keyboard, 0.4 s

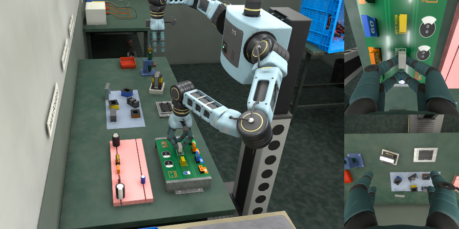R -51 549 1521, 0 100 0, 19 0 -98, 112, tips 19 -66 131, 19 66 131, -19 66 131, -19 -66 131. L 57 755 1027, -1 100 0, -98 -1 -19, 8, tips 19 13 130, 19 -11 131, -19 -6 130, -19 4 130. Base. Camera 826, 2 52 85, 100 -4 0

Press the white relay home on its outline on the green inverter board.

L> f9 q1 x8
